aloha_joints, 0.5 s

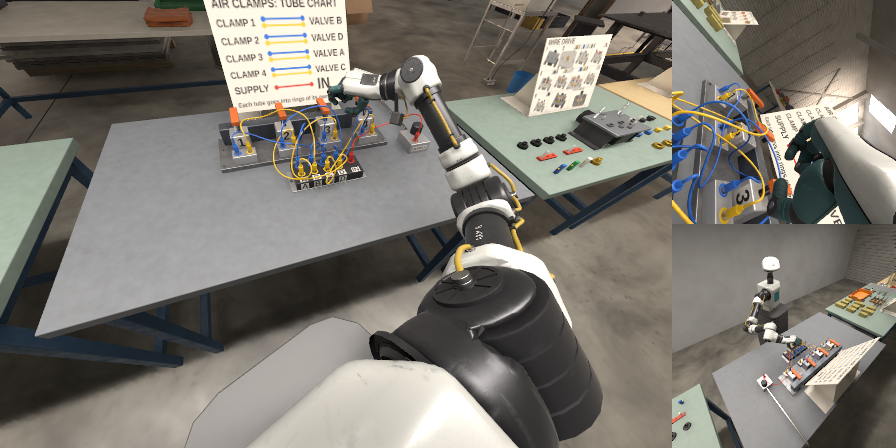R joints 36 61 90 94 -58 -53, 598 -457 172, 60 7 -80, 56 67 48, 13, tips 17 27 107, 17 67 108, 6 43 74, -10 40 66, -21 39 60. Torso joints 266. Base. Camera 101 -52 504, 43 -38 -82, -59 -80 6
[0.621, 1.060, 1.571, 1.639, -1.009, -0.930, 0.14, 0.017, 0.027, 0.107, 0.017, 0.067, 0.108, 0.006, 0.043, 0.074, -0.010, 0.040, 0.066, -0.021, 0.039, 0.060, 0.266, 0.000, 0.000, 0.000]

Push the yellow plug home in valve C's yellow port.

[0.601, 1.116, 1.564, 1.951, -1.166, -1.593, 0.14, 0.017, 0.027, 0.106, 0.017, 0.067, 0.107, 0.006, 0.043, 0.074, -0.010, 0.040, 0.065, -0.022, 0.039, 0.059, 0.266, 0.000, 0.000, 0.000]
